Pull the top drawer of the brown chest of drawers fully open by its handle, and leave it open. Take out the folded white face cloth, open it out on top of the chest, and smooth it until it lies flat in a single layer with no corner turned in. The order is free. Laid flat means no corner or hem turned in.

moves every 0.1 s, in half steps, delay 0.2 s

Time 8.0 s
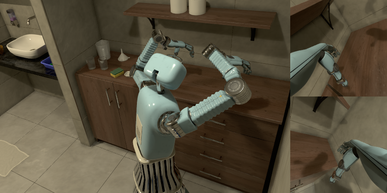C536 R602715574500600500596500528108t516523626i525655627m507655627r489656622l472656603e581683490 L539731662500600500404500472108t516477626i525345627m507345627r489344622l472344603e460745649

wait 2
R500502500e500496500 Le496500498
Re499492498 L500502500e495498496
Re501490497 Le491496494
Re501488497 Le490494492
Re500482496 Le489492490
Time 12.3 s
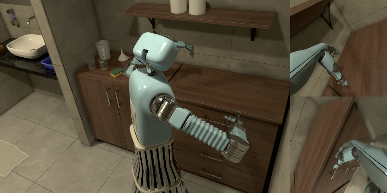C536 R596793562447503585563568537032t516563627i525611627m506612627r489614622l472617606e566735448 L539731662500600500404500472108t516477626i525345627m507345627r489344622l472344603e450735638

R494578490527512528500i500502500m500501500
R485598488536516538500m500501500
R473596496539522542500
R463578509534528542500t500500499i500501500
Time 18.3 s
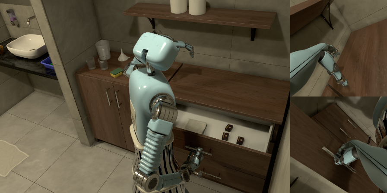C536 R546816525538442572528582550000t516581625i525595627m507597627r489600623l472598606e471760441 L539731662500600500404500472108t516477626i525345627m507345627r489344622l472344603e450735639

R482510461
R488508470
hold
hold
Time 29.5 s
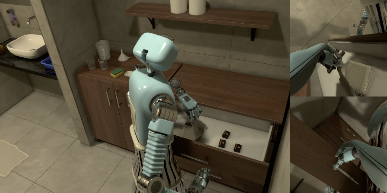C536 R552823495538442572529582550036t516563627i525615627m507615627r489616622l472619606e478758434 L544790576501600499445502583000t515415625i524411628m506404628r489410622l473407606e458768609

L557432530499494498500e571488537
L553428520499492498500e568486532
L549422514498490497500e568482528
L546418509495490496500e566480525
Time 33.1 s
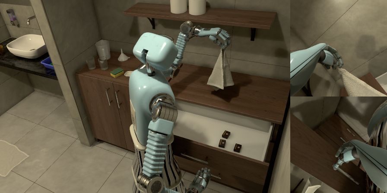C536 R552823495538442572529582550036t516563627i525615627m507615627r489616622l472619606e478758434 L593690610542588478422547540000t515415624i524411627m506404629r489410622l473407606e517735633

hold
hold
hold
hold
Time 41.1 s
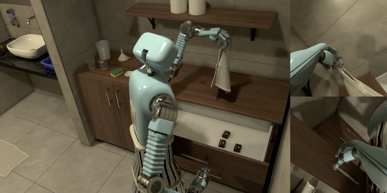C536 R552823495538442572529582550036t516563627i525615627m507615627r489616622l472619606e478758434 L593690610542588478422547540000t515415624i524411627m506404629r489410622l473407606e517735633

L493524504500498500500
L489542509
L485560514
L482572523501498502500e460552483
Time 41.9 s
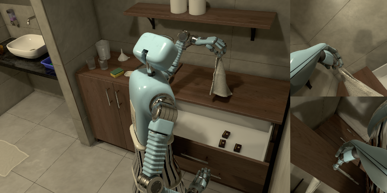C536 R552823495538442572529582550036t516563627i525615627m507615627r489616622l472619606e478758434 L588710617542589480420546539000t515415624i524411627m506404629r489410622l473407606e503751628

L479572556504490510500e456522495
L478568559505484511500e457518496
L480566562504478514500e459516495
L482566564504472517500
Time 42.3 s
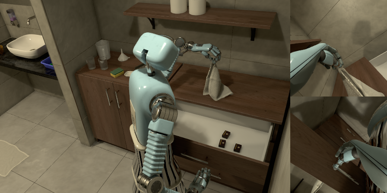C536 R552823495538442572529582550036t516563627i525615627m507615627r489616622l472619606e478758434 L583727630537592484415540534000t515415624i524411627m506404629r489410622l473407606e493756627

L482566564504468517500
L482566564505468516500
L483564566505470516500
L481562567502472515500
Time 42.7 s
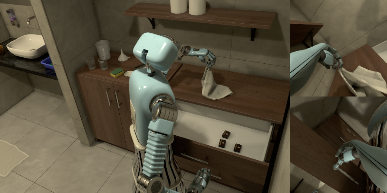C536 R552823495538442572529582550036t516563627i525615627m507615627r489616622l472619606e478758434 L578742645528596494406529515000t515415624i524411627m506404629r489410622l473407606e485759625

L478562569502474511500
L477558572501478509500e486508490
L477556572501480509500
L479554571502482506500
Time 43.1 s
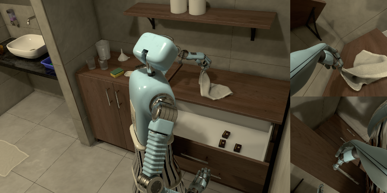C536 R552823495538442572529582550036t516563627i525615627m507615627r489616622l472619606e478758434 L573757660519598500402519496000t515415624i524411627m506404629r489410622l473407606e480760624

L476552570500484504500
L476544567499488506500
L479536563500490507500
L479528561502494506500
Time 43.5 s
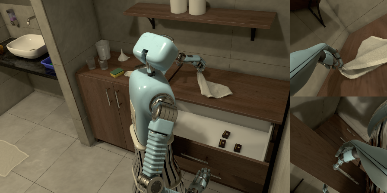C536 R552823495538442572529582550036t516563627i525615627m507615627r489616622l472619606e478758434 L568768676515599502402515483000t515415624i524411627m506404629r489410622l473407606e478760625

L479526556500498504500
L480522553500500504500
L481522552500500504500
L483520548500498504500
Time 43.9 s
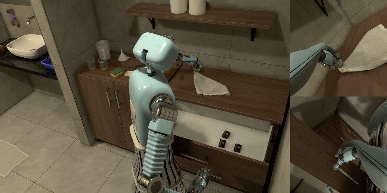C536 R552823495537442572529582550036t516563627i525615627m507615627r489616622l472619606e478758434 L563775689510599501402510481000t515415624i524411627m506404629r489410622l473407606e479755630

L484516541
L488510529501500502500
L493506519501500502500
hold
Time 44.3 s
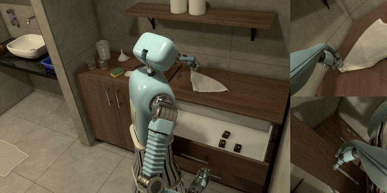C536 R552823495538442572529582550036t516563627i525615627m507615627r489616622l472619606e478758434 L560779699508600501402508480000t515415624i524411627m506404629r489410622l473407606e481750634

hold
L500500500
hold
hold
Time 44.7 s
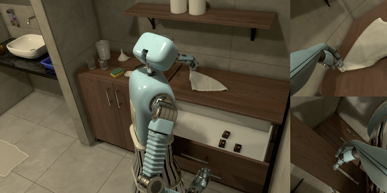C536 R552823495538442572529582550036t516563627i525615627m507615627r489616622l472619606e478758434 L559780701507600502402507480000t515415624i524411627m506404629r489410622l473407606e481750634

L502494496
L506488491
L511478484
L514468477501500497500
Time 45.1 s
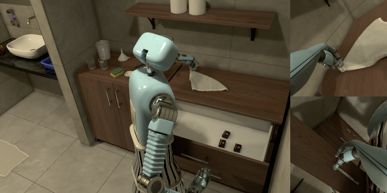C536 R552823495538442572529582550036t516563627i525615627m507615627r489616622l472619606e478758434 L560779701507600502402507480000t515415624i524411627m506404629r489410622l473407606e481750634

L520456468500500496500e504510491
L527446461500500496500e509510492
L533436455501502494500
L536430449501502494500
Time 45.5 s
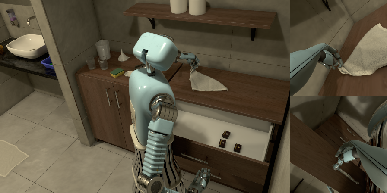C536 R552823495537442572529582550036t516563627i525615627m507615627r489616622l472619606e478758434 L563771695509600502403510480000t515415624i524411627m506404629r489410622l473407606e482752632

L537428443500502496500
L538428440500502496500
L538428440500502493500
L537428439500502493500
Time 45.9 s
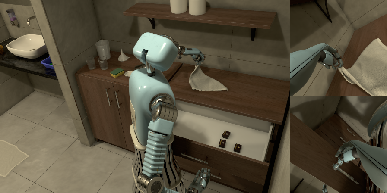C536 R552823495538442572529582550036t516563627i525615627m507615627r489616622l472619606e478758434 L572756683513599503403513481000t515415624i524411627m506404629r489410622l473407606e484752632

L537430439500502496500
L537430439500502496500e538488504
L537432439500502496500e542486502
L537432436500504496500e543482504
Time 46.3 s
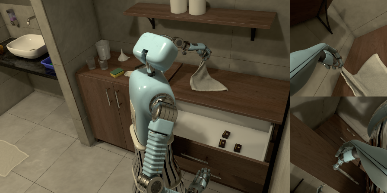C536 R552823495538442572529582550036t516563627i525615627m507615627r489616622l472619606e478758434 L580740670517599503403517482000t515415624i524411627m506404629r489410622l473407606e491750633

L536432434501504494500
L535434432
L534438431501502497500
L534440431501504497500
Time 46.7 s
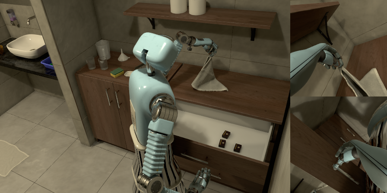C536 R552823495538442572529582550036t516563627i525615627m507615627r489616622l472619606e478758434 L588725655520598504404521484000t515415624i524411627m506404629r489410622l473407606e501745634

L535442428
L534444424499504498500
L533448422498506497500e561470487
L531450423e560470483
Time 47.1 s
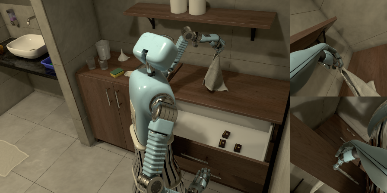C536 R552823495538442572529582550036t516563627i525615627m507615627r489616622l472619606e478758434 L596712639522598504404522485000t515415624i524411627m506404629r489410622l473407606e512737634

L529454422501504497500e556468481
L524458423
L519464426
L518470427499502498500
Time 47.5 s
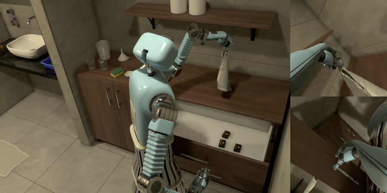C536 R552823495538442572529582550036t516563627i525615627m507615627r489616622l472619606e478758434 L603701622523597503403523488000t515415624i524411627m506404629r489410622l473407606e525730630

L513478428e528468492
L509482428500502500500e521464499
L504486431e517462501
L503488434e513460506
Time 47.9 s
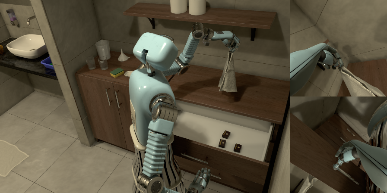C536 R552823495538442572529581550036t516563627i525615627m507615627r489616622l472619606e478758434 L606695605524597503404524489000t515415624i524411627m506404629r489410622l473407606e532723627

L502490440e512460504
L502492447e511464502
L502494458e508468502
L501496468e510478496
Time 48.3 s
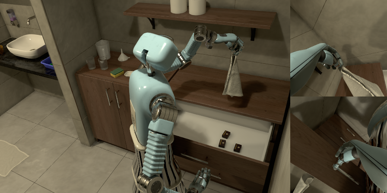C536 R552823495538442572529581550036t516563627i525615627m507615627r489616622l472619606e478758434 L607693591524597503404524489000t515415624i524411627m506404629r489410622l473407606e535714628

L500496478e507484496
L500496486e501486502
hold
hold
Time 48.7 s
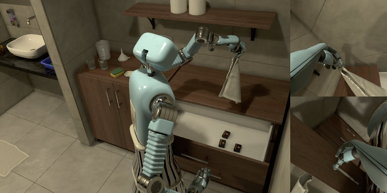C536 R552823495538442572529582550036t516563627i525615627m507615627r489616622l472619606e478758434 L607692585524597503403524489000t515415624i524411627m506404629r489410622l473407606e537710628

hold
L500500500
hold
hold
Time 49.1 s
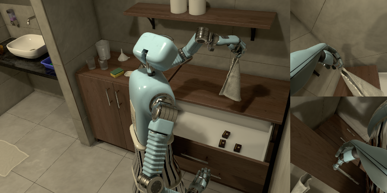C536 R552823495538442572529582550036t516563627i525615627m507615627r489616622l472619606e478758434 L607692584524597503403524489000t515415624i524411627m506404629r489410622l473407606e537710628

hold
hold
hold
hold
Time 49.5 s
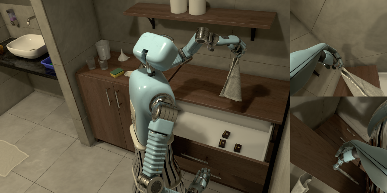C536 R552823495538442572529582550036t516563627i525615627m507615627r489616622l472619606e478758434 L607692584524597503403524489000t515415624i524411627m506404629r489410622l473407606e537710628

hold
hold
hold
hold
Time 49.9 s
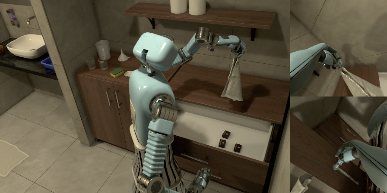C536 R552823495538442572529582550036t516563627i525615627m507615627r489616622l472619606e478758434 L607692584524597503403524489000t515415624i524411627m506404629r489410622l473407606e537710628

hold
hold
hold
hold
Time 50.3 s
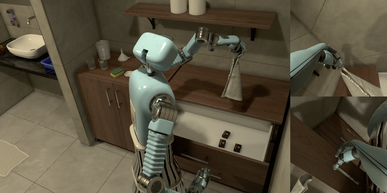C536 R552823495538442572529582550036t516563627i525615627m507615627r489616622l472619606e478758434 L607692584524597503403524489000t515415624i524411627m506404629r489410622l473407606e537710628

hold
hold
hold
hold
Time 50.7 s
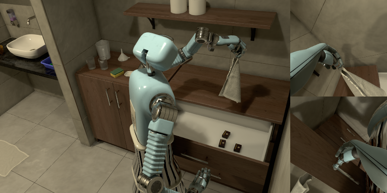C536 R552823495538442572529582550036t516563627i525615627m507615627r489616622l472619606e478758434 L607692584524597503403524489000t515415624i524411627m506404629r489410622l473407606e537710628

hold
hold
hold
hold
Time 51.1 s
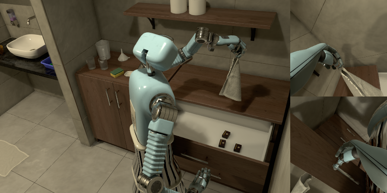C536 R552823495538442572529582550036t516563627i525615627m507615627r489616622l472619606e478758434 L607692584524597503403524489000t515415624i524411627m506404629r489410622l473407606e537710628

hold
hold
hold
hold
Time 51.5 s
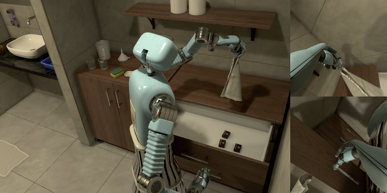C536 R552823495538442572529582550036t516563627i525615627m507615627r489616622l472619606e478758434 L607692584524597503403524489000t515415624i524411627m506404629r489410622l473407606e537710628

hold
hold
hold
hold
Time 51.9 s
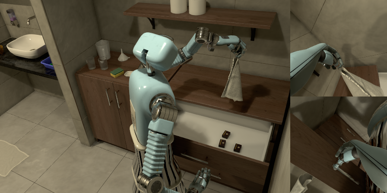C536 R552823495538442572529582550036t516563627i525615627m507615627r489616622l472619606e478758434 L607692584524597503403524489000t515415624i524411627m506404629r489410622l473407606e537710628

hold
hold
hold
hold
